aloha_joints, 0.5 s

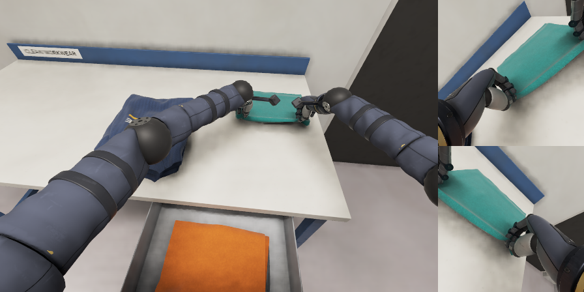R joints 70 33 -75 59 53 -43 29, 755 -250 838, 13 1 -99, 99 9 13, 0, tips 17 43 122, 22 59 125, 4 57 125, -12 53 122, -28 55 109. L joints 74 -5 -80 35 41 -48 46, 760 -37 840, 13 -1 -99, -98 13 -13, 0, tips 16 -43 123, 21 -58 125, 4 -56 125, -12 -52 122, -27 -54 110. Torso joints 649. Base. Head 6 49. Camera 128 8 1358, 66 7 -75, 10 -100 0
[1.292, -0.089, -1.401, 0.608, 0.722, -0.832, 0.796, 0.00, 0.016, -0.043, 0.123, 0.021, -0.058, 0.125, 0.004, -0.056, 0.125, -0.012, -0.052, 0.122, -0.027, -0.054, 0.110, 1.214, 0.577, -1.312, 1.037, 0.931, -0.757, 0.510, 0.01, 0.017, 0.043, 0.122, 0.022, 0.059, 0.125, 0.004, 0.057, 0.125, -0.012, 0.053, 0.122, -0.028, 0.055, 0.109, 0.649, 0.000, 0.000, 0.000, 0.099, 0.849]

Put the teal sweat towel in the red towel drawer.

[1.325, -0.061, -1.381, 0.674, 0.733, -0.893, 0.793, 0.00, 0.018, -0.063, 0.114, 0.020, -0.043, 0.119, 0.005, -0.051, 0.122, -0.012, -0.052, 0.122, -0.027, -0.053, 0.110, 1.268, 0.599, -1.333, 1.076, 0.964, -0.797, 0.518, 0.00, 0.018, 0.062, 0.114, 0.020, 0.045, 0.120, 0.004, 0.050, 0.122, -0.012, 0.052, 0.122, -0.028, 0.054, 0.109, 0.649, 0.000, 0.000, 0.000, 0.097, 0.850]
